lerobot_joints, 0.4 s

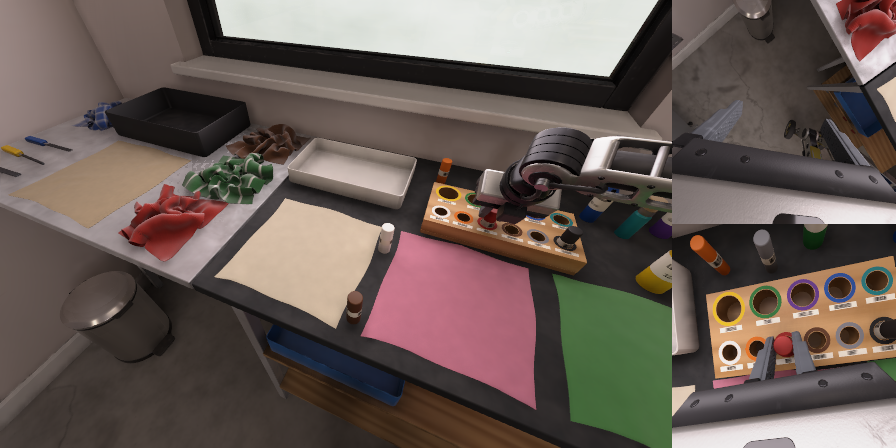R joints 84 72 -96 114 -126 71 77, 474 -373 68, 44 -23 -87, -47 -88 0, 23. L joints 103 107 -79 127 93 -98 -150, 294 441 208, 25 5 -97, 17 -99 0, 110. Torso joints 442. Base. Head -8 45. Camera 121 -11 437, 70 -10 -71, -14 -99 0
{"right_j1.pos": 84.4, "right_j2.pos": 72.3, "right_j3.pos": -96.5, "right_j4.pos": 113.6, "right_j5.pos": -125.7, "right_j6.pos": 71.2, "right_j7.pos": 77.3, "right_grip.pos": 21, "left_j1.pos": 102.6, "left_j2.pos": 106.5, "left_j3.pos": -79.0, "left_j4.pos": 126.7, "left_j5.pos": 93.3, "left_j6.pos": -97.7, "left_j7.pos": -150.2, "left_grip.pos": 100, "t1.pos": 441.8, "forward.pos": 0.0, "left.pos": 0.0, "turn_left.pos": 0.0, "pan.pos": -7.9, "tilt.pos": 45.0}

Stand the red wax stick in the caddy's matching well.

{"right_j1.pos": 84.2, "right_j2.pos": 72.3, "right_j3.pos": -96.6, "right_j4.pos": 113.5, "right_j5.pos": -125.9, "right_j6.pos": 70.9, "right_j7.pos": 77.4, "right_grip.pos": 19, "left_j1.pos": 102.6, "left_j2.pos": 106.5, "left_j3.pos": -79.0, "left_j4.pos": 126.7, "left_j5.pos": 93.3, "left_j6.pos": -97.7, "left_j7.pos": -150.3, "left_grip.pos": 100, "t1.pos": 441.9, "forward.pos": 0.1, "left.pos": 0.0, "turn_left.pos": 0.0, "pan.pos": -7.9, "tilt.pos": 45.0}
